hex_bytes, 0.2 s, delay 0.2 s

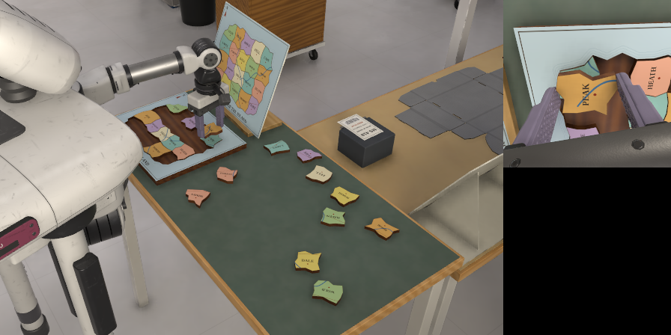R -118 903 1311, 0 100 -1, -69 -1 -73, 61. Base. Camera 973, 0 62 78, 100 1 0

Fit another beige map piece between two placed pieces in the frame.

5897508018068037DD89A800800800
